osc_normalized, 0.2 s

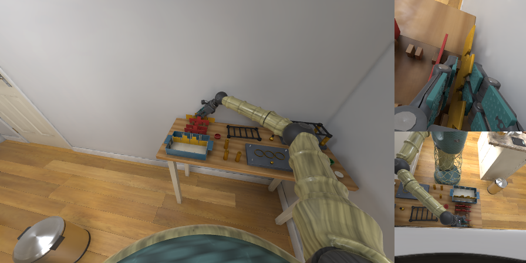R 993 -155 67, 31 60 -74, 93 -37 9, 20. Camera 134 -13 643, 75 -11 -65, -15 -99 0

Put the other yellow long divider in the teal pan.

[0.002, 0.001, -0.008, 0.000, 0.000, 0.000, 0.64]
